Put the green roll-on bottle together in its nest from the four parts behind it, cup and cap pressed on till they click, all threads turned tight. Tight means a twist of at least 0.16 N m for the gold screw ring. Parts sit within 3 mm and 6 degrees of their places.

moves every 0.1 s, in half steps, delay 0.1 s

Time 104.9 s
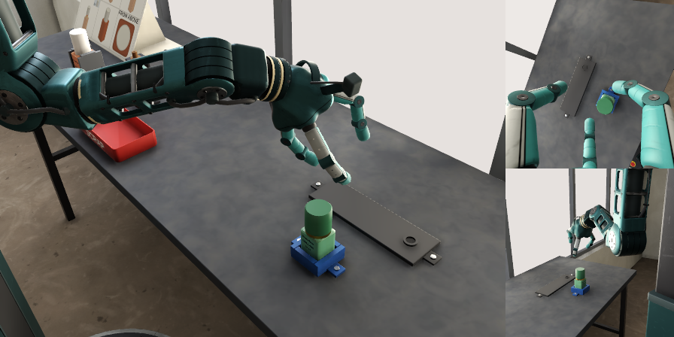C537 R525611402554584500426547452080t500452652i542524652m458524652e415579402

R500492500
R500496500500500498500
hold
hold
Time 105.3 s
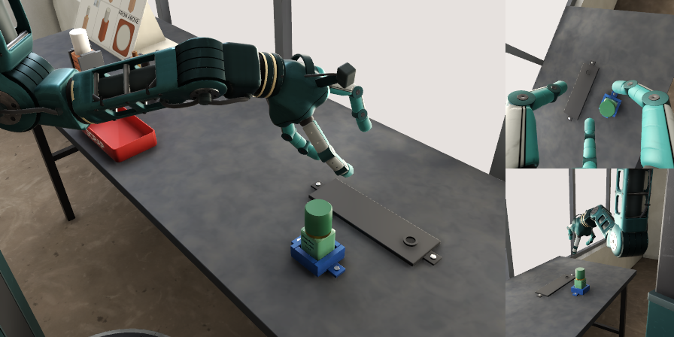C537 R525609402557582500428551452080t500452652i542524652m458524652e414579402

hold
hold
hold
hold
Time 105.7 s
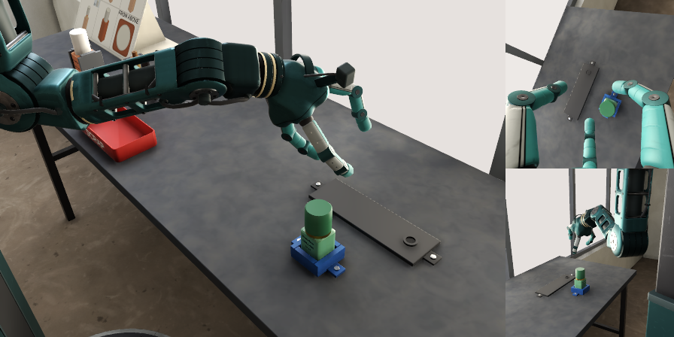C537 R525609402557582500428551452080t500452652i542524652m458524652e414579402

hold
hold
hold
hold
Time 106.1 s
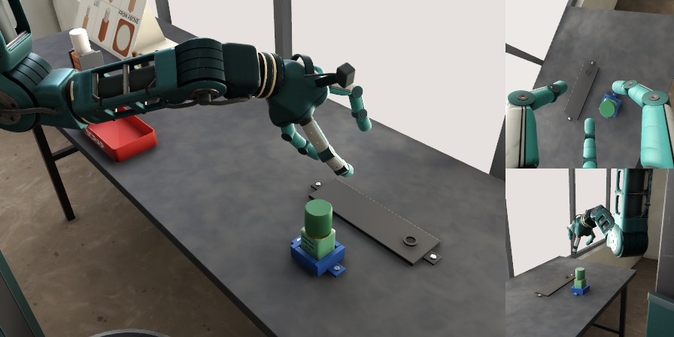C537 R525609402557582500428551452080t500452652i542524652m458524652e414579402

done
